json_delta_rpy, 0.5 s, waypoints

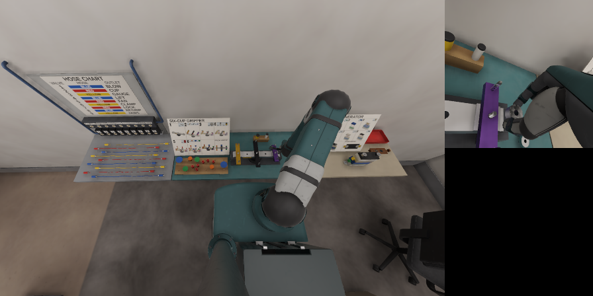R 470 -226 124, 0 -1 -100, 86 -51 0, 10, tips 15 29 125, 15 66 126, 7 44 68. Head 0 62. Camera 4 174 1037, 47 0 -88, 0 -100 0

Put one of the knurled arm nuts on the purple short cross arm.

{"arm": {"position": {"x": 8.0, "y": 18.0, "z": 2.0}, "rotation": {"roll": 0.5, "pitch": 0.0, "yaw": 2.0}, "grip": 0.00, "thumb": {"thumb_x": 0.6, "thumb_y": 4.2, "thumb_z": -1.0}, "index": {"index_x": 0.4, "index_y": -4.8, "index_z": -1.0}, "middle": {"middle_x": 0.0, "middle_y": 0.0, "middle_z": -1.0}}}
